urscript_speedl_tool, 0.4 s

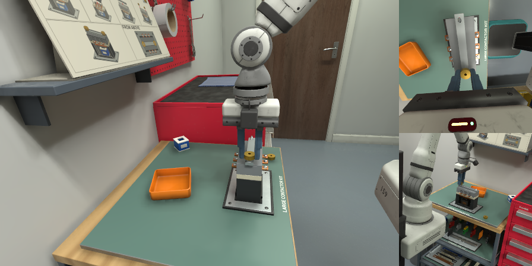R 97 244 426, 1 100 0, 96 -1 -28, 23. Base. Camera 1199, -3 40 92, 100 7 0

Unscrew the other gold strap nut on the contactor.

speedl(in_tool([0.002, 0.001, 0.000, 0.01, 0.00, -2.09]), a=5)
rq_move(225)
set_base([0.000, 0.000, 0.000])
